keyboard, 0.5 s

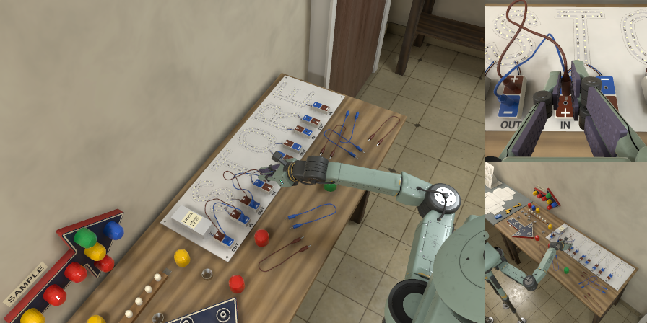R -26 1207 899, -65 63 42, 55 0 84, 11. Base. Camera 2102, -7 78 62, 100 8 0

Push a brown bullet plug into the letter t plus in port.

> a1 f11 w1 x2
